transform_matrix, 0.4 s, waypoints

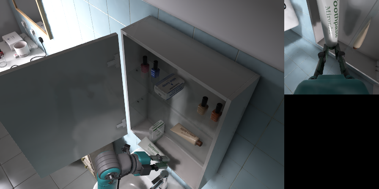R 959 -255 1347, 81 -32 -49, 56 16 82, 18. Camera 607 -542 2203, 45 51 -73, 74 -67 -1
matrix: 0.187 0.558 0.809 0.959 0.933 0.156 -0.324 -0.255 -0.306 0.815 -0.492 1.347; gripper: 0.018

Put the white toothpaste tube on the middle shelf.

matrix: 0.248 0.387 0.888 0.953 0.910 0.221 -0.351 -0.159 -0.332 0.895 -0.298 1.453; gripper: 0.013
